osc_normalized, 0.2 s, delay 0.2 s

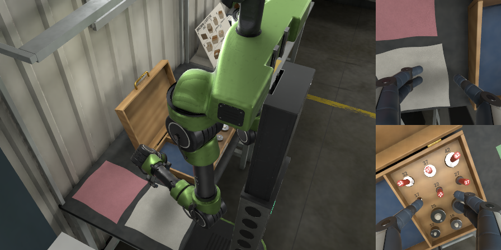R 330 -314 123, 8 -8 -99, -34 -94 5, 59, tips 0 -39 145, 12 38 147, -12 38 147. L 318 69 94, -3 1 -100, -25 -97 0, 59, tips 0 39 145, 12 -38 146, -12 -38 146. Base. Camera -185 785 1357, 31 -61 -73, -89 -45 0

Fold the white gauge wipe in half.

[-0.044, 0.234, -0.008, 0.029, 0.045, 0.028, 0.05, 0.000, 0.000, 0.000, 0.000, 0.000, 0.000, 0.000, 0.000, 0.000, 0.054, 0.133, -0.016, -0.003, -0.014, 0.073, 0.05, 0.000, 0.000, 0.000, 0.000, 0.000, 0.000, 0.000, 0.000, 0.000, 0.000, 0.000, 0.000]
